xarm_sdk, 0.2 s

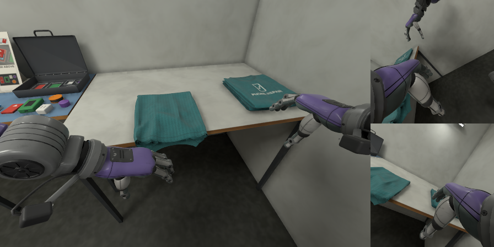R 496 -255 135, 41 15 -90, 90 6 42, 90, tips 15 -5 125, 21 99 125, 4 99 125, -13 100 122. L 376 88 47, 7 -11 -99, -34 93 -13, 91, tips 15 6 124, 21 -99 125, 4 -100 125, -12 -100 122. Base. Head 0 40. Camera 206 0 383, 77 0 -64, 0 -100 0
right.set_servo_cartesian([496.0, -255.5, 135.3, 154.8, -6.5, 96.6])
right.set_gripper_position(794)
right.move_thumb(14.7, -5.4, 124.6)
right.move_index(21.2, 99.3, 125.3)
right.move_middle(4.0, 99.2, 125.2)
right.move_ring(-12.8, 99.8, 121.6)
left.set_servo_cartesian([375.8, 88.0, 46.6, -172.7, 1.5, -159.5])
left.set_gripper_position(804)
left.move_thumb(15.4, 6.1, 124.5)
left.move_index(20.9, -99.5, 125.4)
left.move_middle(4.3, -99.8, 125.4)
left.move_ring(-12.5, -100.0, 121.6)
base.move(0.0, 0.0, 0.0)
head.move(-0.1, 40.0)

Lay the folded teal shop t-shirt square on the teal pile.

right.set_servo_cartesian([520.0, -236.5, 129.8, 152.1, -4.7, 98.4])
right.set_gripper_position(789)
right.move_thumb(14.8, -5.3, 124.7)
right.move_middle(4.1, 99.4, 125.2)
right.move_ring(-12.8, 100.0, 121.5)
left.set_servo_cartesian([387.2, 110.7, 28.7, -169.2, 2.2, -153.9])
left.move_thumb(14.8, 6.0, 123.9)
left.move_index(21.0, -100.0, 125.5)
left.move_middle(4.2, -99.6, 125.4)
left.move_ring(-12.5, -99.8, 121.6)
base.move(0.3, 0.0, 0.0)
